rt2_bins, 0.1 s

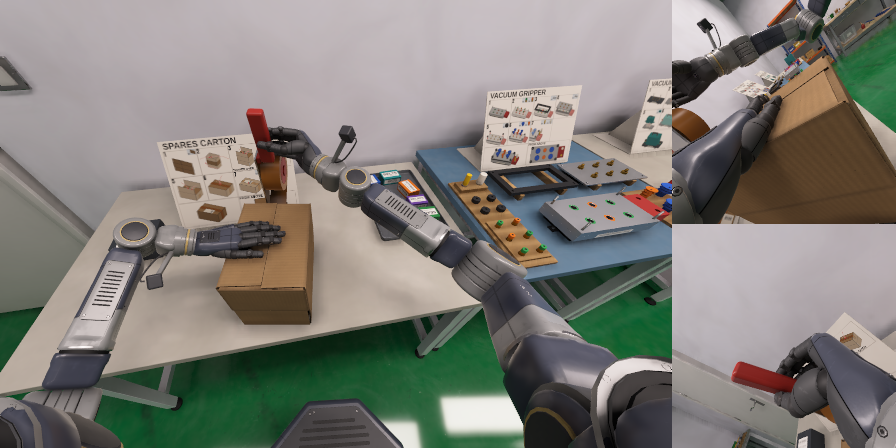R 636 132 1143, 3 98 21, 100 -3 0, 16, tips 8 26 124, 20 56 124, 4 59 125, -13 61 122, -28 63 111. L 468 189 900, 10 -44 -89, -18 87 -45, 30, tips 52 -105 74, 27 -147 91, 4 -155 101, -18 -146 96, -40 -123 85. Base. Head -3 47. Camera 112 -3 1408, 68 -4 -73, -5 -100 0

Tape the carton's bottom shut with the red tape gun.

0 124 128 133 128 124 128 252 129 128 128 128 129 129 128 128 128 128 128 128 128 127 127 128 128 128 128 128 128 182 129 129 128 128 128 129 129 129 128 128 128 128 128 128 128 128 128 128 128 128
